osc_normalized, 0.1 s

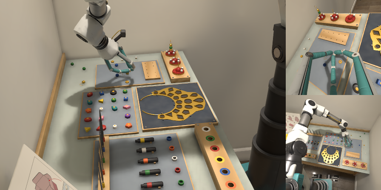R -372 -480 61, -35 54 -77, 82 -21 -53, 7, tips 0 -9 199, 8 5 200, -10 5 200. Base. Camera 787 -716 658, -83 21 -53, 27 96 -4

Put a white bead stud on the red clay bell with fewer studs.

[0.047, 0.109, 0.007, 0.023, 0.125, -0.079, 1.00, 0.000, 0.000, 0.000, 0.000, 0.000, 0.000, 0.000, 0.000, 0.000, 0.000, 0.000, 0.000]
